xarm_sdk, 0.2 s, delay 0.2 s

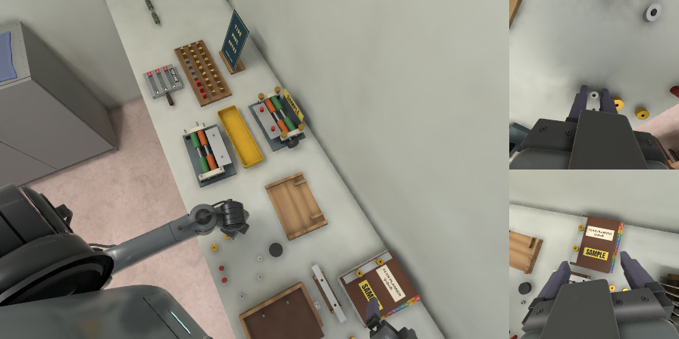R 330 -300 202, 57 0 -82, 0 -100 0, 94. L 255 168 14, 0 0 -100, -99 -15 0, 26. Base. Head 42 69. Camera 202 37 902, 27 24 -93, 66 -75 0
right.set_servo_cartesian([330.4, -300.0, 201.8, 179.8, -34.9, 0.1])
right.set_gripper_position(850)
left.set_servo_cartesian([255.4, 167.7, 14.1, -179.8, 0.0, -81.6])
left.set_gripper_position(237)
base.move(0.0, 0.0, 0.0)
head.move(41.5, 68.8)

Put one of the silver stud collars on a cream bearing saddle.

right.set_servo_cartesian([330.3, -300.0, 201.8, 179.9, -34.9, 0.1])
left.set_servo_cartesian([255.4, 167.9, 13.6, -179.8, 0.0, -81.6])
left.set_gripper_position(2)
